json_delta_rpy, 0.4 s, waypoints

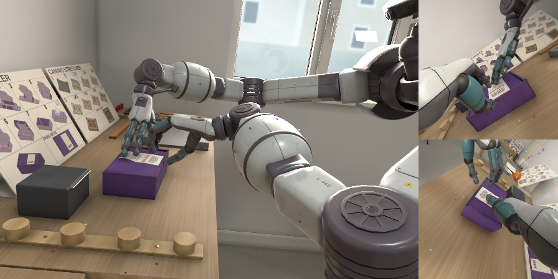R 870 -150 898, 5 -6 -100, 5 100 -6, 34, tips 73 128 92, 38 175 123, 7 190 125. L 773 3 936, 55 -7 -83, -82 11 -55, 36, tips 21 -30 153, 30 -86 155, 5 -86 155. Base. Camera 670 817 1227, -2 -96 -28, -99 0 10

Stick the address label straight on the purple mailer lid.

{"right": {"position": {"x": -19.5, "y": -0.9, "z": -7.3}, "rotation": {"roll": -4.3, "pitch": 7.5, "yaw": -7.3}, "grip": 0.16, "thumb": {"thumb_x": 0.0, "thumb_y": 0.2, "thumb_z": 0.0}, "index": {"index_x": 0.0, "index_y": 2.0, "index_z": -3.0}, "middle": {"middle_x": 2.4, "middle_y": -23.0, "middle_z": 20.0}}, "left": {"position": {"x": 13.0, "y": 29.4, "z": -22.1}, "rotation": {"roll": -0.7, "pitch": -2.4, "yaw": -2.5}, "grip": 0.31, "thumb": {"thumb_x": 0.1, "thumb_y": 0.6, "thumb_z": 0.0}, "index": {"index_x": 0.0, "index_y": -0.4, "index_z": 0.0}, "middle": {"middle_x": 0.0, "middle_y": -0.3, "middle_z": 0.0}}, "base": {"forward": 0.0, "left": -0.1, "turn_left": 0.0}}
